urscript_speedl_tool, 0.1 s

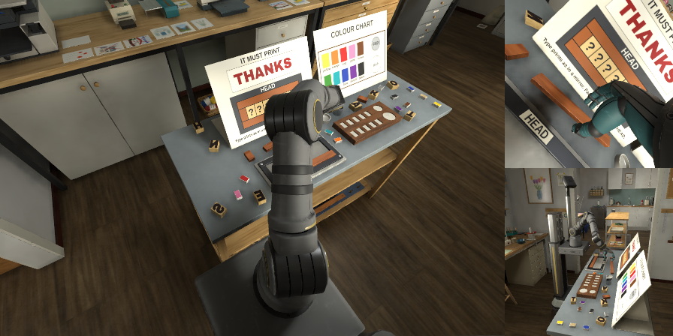R 151 596 624, 1 100 0, -60 0 80, 42, tips 13 12 105, 18 66 106, 3 67 105. Base. Camera 666, 0 80 60, 100 0 0

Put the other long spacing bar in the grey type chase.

speedl(in_tool([-0.014, 0.027, 0.061, 0.02, 0.04, 0.01]), a=5)
rq_move(122)
set_thumb([0.000, 0.000, 0.000])
set_index([0.000, 0.000, 0.000])
set_middle([0.000, 0.000, 0.000])
set_base([0.000, 0.000, 0.00])
